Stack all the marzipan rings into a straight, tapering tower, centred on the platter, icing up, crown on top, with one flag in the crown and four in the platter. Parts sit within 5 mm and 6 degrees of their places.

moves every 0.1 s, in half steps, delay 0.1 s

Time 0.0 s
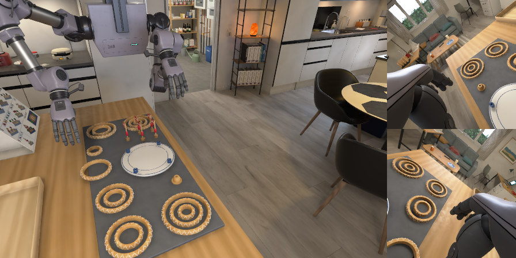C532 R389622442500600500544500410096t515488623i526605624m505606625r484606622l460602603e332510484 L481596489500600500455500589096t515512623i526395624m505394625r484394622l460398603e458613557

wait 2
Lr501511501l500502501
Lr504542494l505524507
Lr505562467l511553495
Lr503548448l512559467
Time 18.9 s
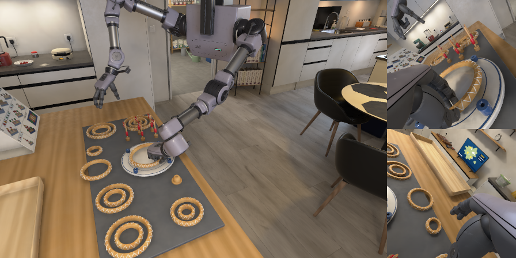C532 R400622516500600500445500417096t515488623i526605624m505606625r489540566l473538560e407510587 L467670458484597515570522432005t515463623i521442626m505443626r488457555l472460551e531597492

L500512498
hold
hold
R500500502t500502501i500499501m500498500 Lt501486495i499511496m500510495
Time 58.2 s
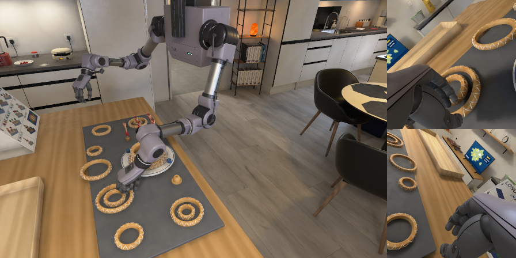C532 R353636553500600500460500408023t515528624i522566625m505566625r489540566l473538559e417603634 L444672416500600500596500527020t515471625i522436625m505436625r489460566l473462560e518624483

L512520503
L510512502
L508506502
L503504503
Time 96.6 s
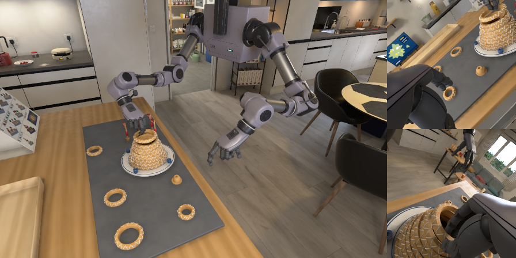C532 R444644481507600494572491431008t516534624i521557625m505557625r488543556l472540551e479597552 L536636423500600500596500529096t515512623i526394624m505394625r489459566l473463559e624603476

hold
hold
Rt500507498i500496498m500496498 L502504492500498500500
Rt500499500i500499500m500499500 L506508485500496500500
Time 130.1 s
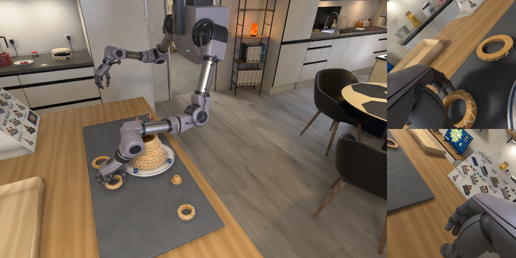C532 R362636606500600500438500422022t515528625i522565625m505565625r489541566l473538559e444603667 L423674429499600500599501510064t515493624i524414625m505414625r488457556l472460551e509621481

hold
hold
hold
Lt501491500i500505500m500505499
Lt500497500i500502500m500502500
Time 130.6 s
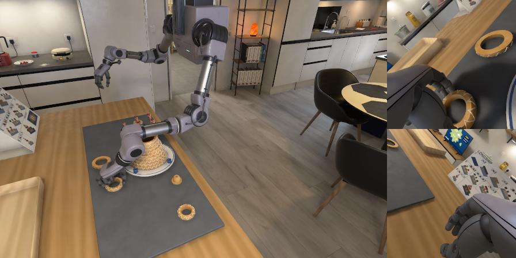C532 R362636606500600500438500422022t515528625i522565625m505565625r489541566l473538559e444603667 L423676429498600500599502510065t515493624i524413625m505414625r488457556l472460551e509621481

Lt500501500i500499500m500499500
hold
Lt500501500i500499500m500499500
Li500499500m500499500
Lt500502500i500497500m500497500
Lt500506500i501494500m500493500r500501503l500501502
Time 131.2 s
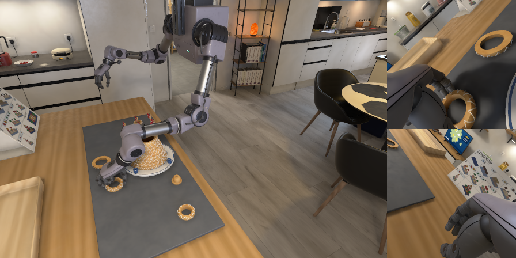C532 R362636606500600500438500422022t515528625i522565625m505565625r489541566l473538559e444603667 L423676429498600500599502510070t515496624i524411625m505411625r488457556l472460551e510621481

Lt500509500i501492500m500491500r500501505l500501504
Lt500510500i501493500m500490499r500501505l500501504
Lt500509500i501491500m500490500r500501505l500501505
Lt500507499i501492499m500492500r500501504l500501504
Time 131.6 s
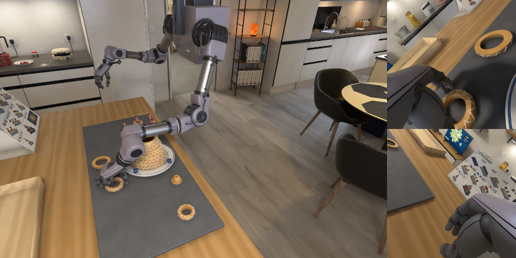C532 R362636606500600500438500422022t515528625i522565625m505565625r489541566l473538559e444603667 L423676429498600500599502510094t515508624i525399625m505398625r488459562l473462556e510621481

Lr500501504l500501503
hold
Ll500500501
hold
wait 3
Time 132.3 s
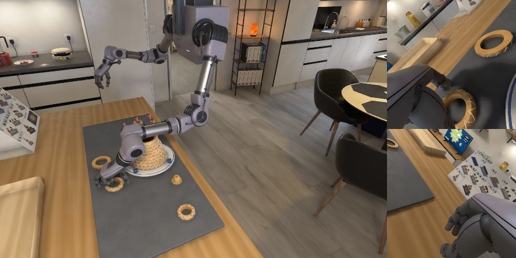C532 R362636606500600500438500422022t515528625i522565625m505565625r489541566l473538559e444603667 L423676429498600500599502510096t515512623i526398626m505394625r489460566l473462559e510621481

hold
L500498500
L500490500
L500480500
L500466500
L503456503
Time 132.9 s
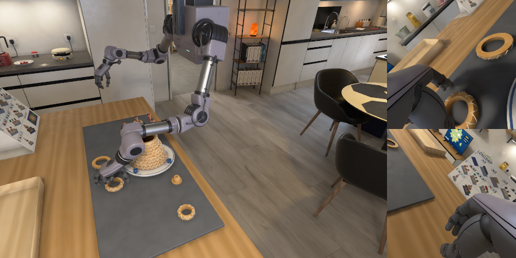C532 R362636606500600500438500422022t515528625i522565625m505565625r489541566l473538559e444603667 L423672429498600500599502510096t515512623i526398626m505394625r489460566l473462559e510621481

L515444522500508500500
L532438545500516498500
L548436565500526498500
L554434575500534498500
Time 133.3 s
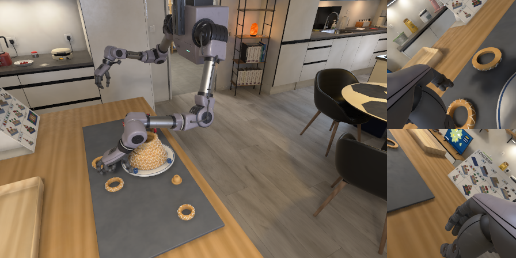C532 R362636606500600500438500422022t515528625i522565625m505565625r489541566l473538559e444603667 L428659437498600499600502500096t515512623i526398626m505394625r489460566l473462559e518623482

L559434580500542498500
L557438580502544499500
L558438582502544499500
L557440580502542499500
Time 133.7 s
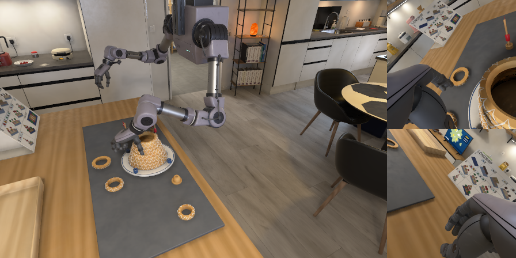C532 R362636606500600500438500422022t515528625i522565625m505565625r489541566l473538559e444603667 L440646454499600499596501471096t515512623i526398626m505394625r489460566l473462559e531623480

L555440577502540499500
L554442575500538498500
L546452565500528498500
L535466550502518499500
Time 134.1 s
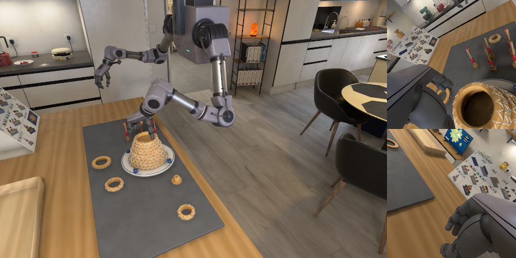C532 R362636606500600500438500422022t515528625i522565625m505565625r489541566l473538559e444603667 L451634469499600499585500448096t515512623i526398626m505394625r489460566l473462559e540620477

L520480528502510499500
L506494508502504499500
hold
L500500500
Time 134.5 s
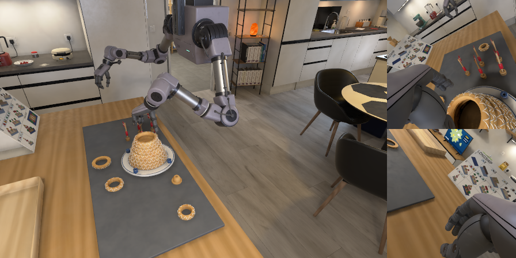C532 R362636606500600500438500422022t515528625i522565625m505565625r489541566l473538559e444603667 L454632473500600500583500444096t515512623i526398626m505394625r489460566l473462559e542619476

hold
hold
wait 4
L500514500
L498528500
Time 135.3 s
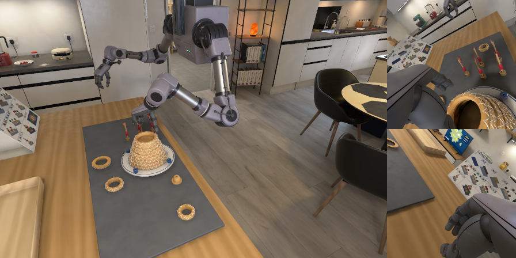C532 R362636606500600500438500422022t515528625i522565625m505565625r489541566l473538559e444603667 L454632473500600500583500444096t515512623i526398626m505394625r489460566l473462559e542620476

L500540502
L500540500
L500534500
L498526500
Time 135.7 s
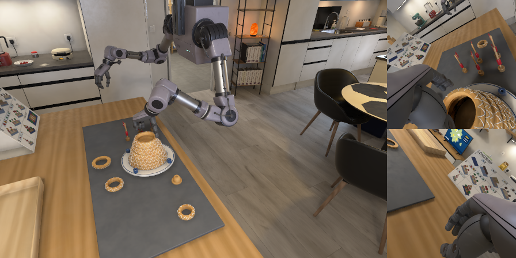C532 R362636606500600500438500422022t515528625i522565625m505565625r489541566l473538559e444603667 L454640473500600500583500444096t515512623i526398626m505394625r489460566l473462559e542622482

L500514500
hold
hold
hold
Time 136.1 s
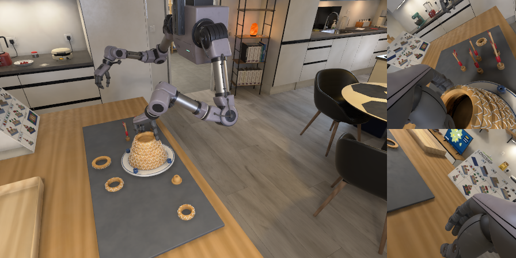C532 R362636606500600500438500422022t515528625i522565625m505565625r489541566l473538559e444603667 L454642473500600500583500444096t515512623i526398626m505394625r489460566l473462559e543623483

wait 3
Lt500492501i500501500m500503500
Lt500491501i500503500m500505500
Lt500492501i500501500m500505500
Lt500494500m500505500
Lt500494500i500496498m500505500
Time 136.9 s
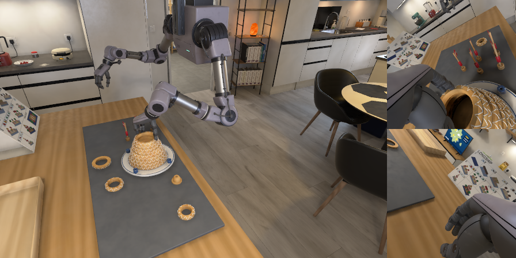C532 R362636606500600500438500422022t515528625i522565625m505565625r489541566l473538559e444603667 L454642473500600500583500444086t515502624i525405627m505399625r489460566l473462559e542623483

Lt500495500m500505500
Lt500494500i501492498m500505500
Lt500494500m500505500
Lt500495500i501493498m500505500
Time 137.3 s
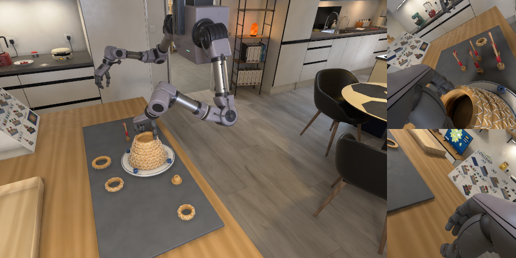C532 R362636606500600500438500422022t515528625i522565625m505565625r489541566l473538559e444603667 L454642473500600500583500444077t515495624i525401626m505406625r489460566l473462559e542623483

Lt500495500m500505500
Lt500496500m500505500
Lt500496500m500505500
Lt500496500m500505500
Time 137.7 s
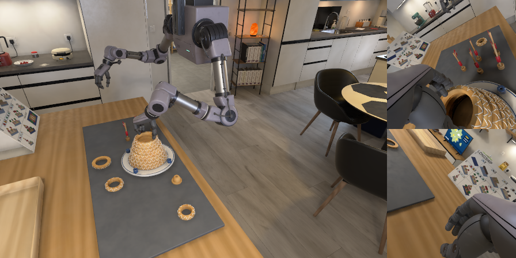C532 R362636606500600500438500422022t515528625i522565625m505565625r489541566l473538559e444603667 L454642473500600500583500444070t515489624i526396625m505412625r489460566l473462559e542623483

Lm500505500
Lt500497500m500505500
Lt500497500m500505500
Lm500505500
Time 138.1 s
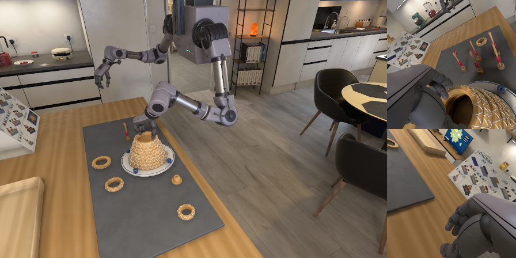C532 R362636606500600500438500422022t515528625i522565625m505565625r489541566l473538559e444603667 L454642473500600500583500444063t515486624i526396625m505419625r489460566l473462559e542623483

Lt500498500m500505500
Lt500498500m500505500
Lt500498500m500505500
Lt500498500m500505500
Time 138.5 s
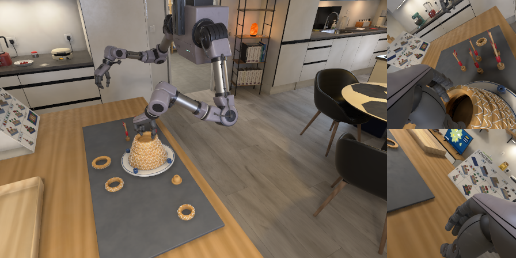C532 R362636606500600500438500422022t515528625i522565625m505565625r489541566l473538559e444603667 L454642473500600500583500444057t515483624i526396625m505425625r489460566l473462559e542623483

Lt500498500m500505500
Lt500498500m500505500
Lt500498500m500505500
Lt500498500m500505500
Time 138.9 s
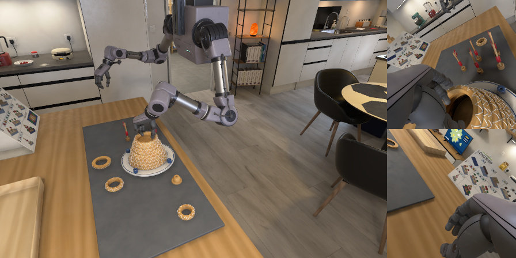C532 R362636606500600500438500422022t515528625i522565625m505565625r489541566l473538559e444603667 L454642473500600500583500444052t515481624i526396625m505432625r489460566l473462559e542623483

Lt500498500m500505500
Lt500498500m500505500
Lt500498500m500505500
Lt500498500m500505500
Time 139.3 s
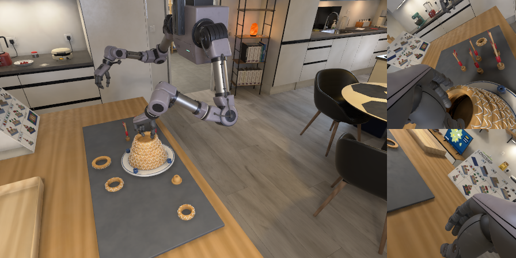C532 R362636606500600500438500422022t515528625i522565625m505565625r489541566l473538559e444603667 L454642473500600500583500444047t515479624i526396625m505438625r489460566l473462559e542623483

Lt500497500m500505500
Lm500505500
Lt500497500m500505500
Lt500497500m500505500
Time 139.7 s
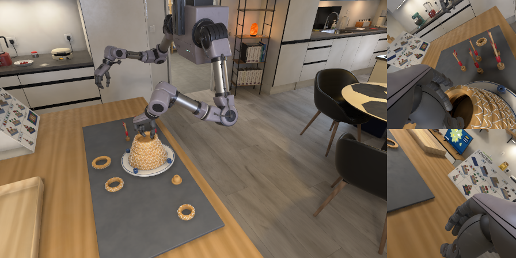C532 R362636606500600500438500422022t515528625i522565625m505565625r489541566l473538559e444603667 L454642473500600500583500444041t515476624i526396625m505444626r489460566l473462559e542623483

Lm500504500
Lt500497500
Lt499497500
Lt499497500
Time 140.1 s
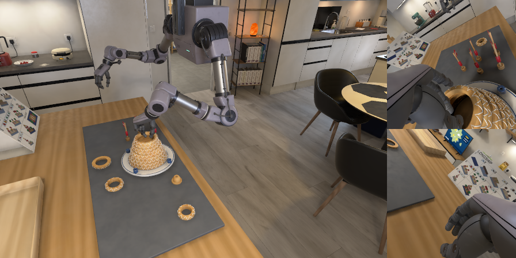C532 R362636606500600500438500422022t515528625i522565625m505565625r489541566l473538559e444603667 L454642473500600500583500444034t515471624i526396625m505449626r489460566l473462559e542623483

Lt500497500
Lt500497500
Lt500497500
Lt500497500
Lt500497500
Lt500497500
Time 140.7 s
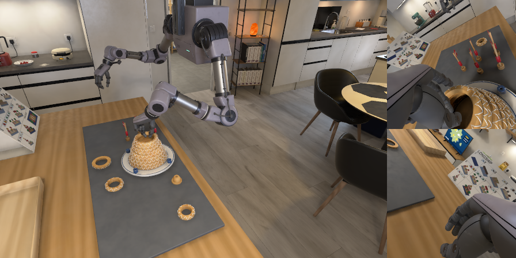C532 R362636606500600500438500422022t515528625i522565625m505565625r489541566l473538559e444603667 L454642473500600500583500444029t515467624i526396625m505449626r489460566l473462559e542623483

Lt500497500
Lt500497500
Lt500497500
Lt500497500
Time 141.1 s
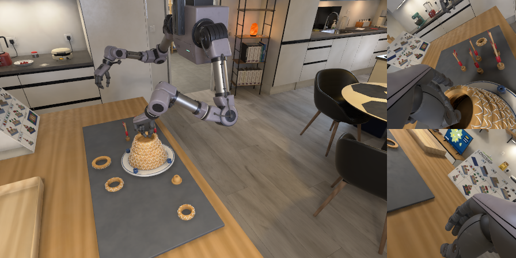C532 R362636606500600500438500422022t515528625i522565625m505565625r489541566l473538559e444603667 L454642473500600500583500444026t515463624i526396625m505449626r489460566l473462559e542623483

Lt500497500
Lt500497500
Lt500496500
Lt500499499i500502500m500501499
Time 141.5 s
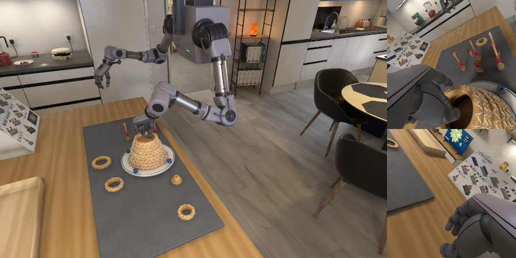C532 R362636606500600500438500422022t515528625i522565625m505565625r489541566l473538559e444603667 L454642473500600500583500444022t515460625i526396625m505449626r489460566l473462559e542623483

Lt500495498i500504501m500503498r500500499l500500499
Lt500498500i500502500m500501500r500501500l500501500
Li500504500l500500501
Li500504500l500500501
